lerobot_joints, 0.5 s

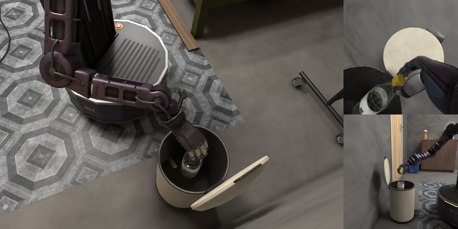R joints 1 43 -11 97 4 -45 52, 504 -369 454, 30 -8 -95, 88 -36 31, 24, tips 12 21 105, 18 57 105, 3 58 105, -10 52 103, -23 54 92. Torso joints 336. Camera 481 -662 1137, -11 47 -87, 93 37 8
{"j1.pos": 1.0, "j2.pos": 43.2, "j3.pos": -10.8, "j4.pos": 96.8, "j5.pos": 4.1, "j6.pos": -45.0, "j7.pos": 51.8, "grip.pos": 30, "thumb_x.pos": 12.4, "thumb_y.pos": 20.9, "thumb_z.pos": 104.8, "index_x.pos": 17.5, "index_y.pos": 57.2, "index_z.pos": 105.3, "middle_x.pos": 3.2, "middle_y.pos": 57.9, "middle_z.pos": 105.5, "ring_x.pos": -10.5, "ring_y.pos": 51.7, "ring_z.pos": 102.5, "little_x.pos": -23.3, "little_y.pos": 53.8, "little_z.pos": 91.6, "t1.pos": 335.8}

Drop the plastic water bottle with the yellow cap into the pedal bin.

{"j1.pos": 4.7, "j2.pos": 26.8, "j3.pos": -10.7, "j4.pos": 70.8, "j5.pos": -16.4, "j6.pos": -27.3, "j7.pos": 57.5, "grip.pos": 11, "thumb_x.pos": 13.6, "thumb_y.pos": 31.4, "thumb_z.pos": 102.1, "index_x.pos": 17.2, "index_y.pos": 51.8, "index_z.pos": 104.1, "middle_x.pos": 3.8, "middle_y.pos": 53.2, "middle_z.pos": 104.5, "ring_x.pos": -10.5, "ring_y.pos": 51.6, "ring_z.pos": 102.5, "little_x.pos": -23.2, "little_y.pos": 53.7, "little_z.pos": 91.5, "t1.pos": 336.3}
